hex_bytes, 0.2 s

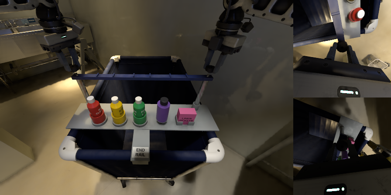R 251 216 414, 0 100 -1, 52 0 -86, 32. L -290 212 421, -1 100 0, -43 -1 -90, 32. Base. Head 0 42. Camera 487, 0 67 74, 100 0 0

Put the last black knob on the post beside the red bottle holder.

7FC7FE867800800800FFF7FE7FA85A800800800CC1800800800800800
